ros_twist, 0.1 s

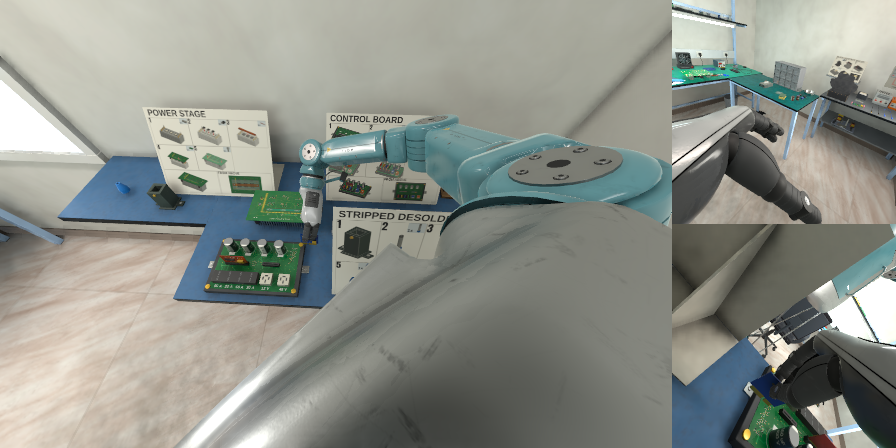R 381 -224 896, -2 27 -96, -70 69 20, 0, tips 15 41 124, 21 53 125, 4 53 125. L 420 297 1185, 76 11 -64, 15 -99 0, 96, tips 15 12 123, 21 -106 124, 4 -106 125. Base. Head -44 56. Camera 90 -49 1448, 40 -38 -83, -69 -72 0

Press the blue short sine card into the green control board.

right_twist: {linear: {x: 0.083, y: 0.214, z: 0.008}, angular: {x: -0.20, y: 0.00, z: -0.01}}
right_gripper: {position: 0.000}
right_thumb: {thumb_x: 0.000, thumb_y: 0.000, thumb_z: 0.000}
right_index: {index_x: 0.000, index_y: 0.000, index_z: 0.000}
right_middle: {middle_x: 0.000, middle_y: 0.000, middle_z: 0.000}
left_twist: {linear: {x: 0.000, y: 0.000, z: 0.000}, angular: {x: 0.00, y: 0.00, z: 0.00}}
left_gripper: {position: 0.096}
left_thumb: {thumb_x: 0.000, thumb_y: 0.000, thumb_z: 0.000}
left_index: {index_x: 0.000, index_y: 0.000, index_z: 0.000}
left_middle: {middle_x: 0.000, middle_y: 0.000, middle_z: 0.000}
cmd_vel: {linear: {x: 0.000, y: 0.000}, angular: {z: 0.00}}
head: {pan: 0.00, tilt: 0.00}
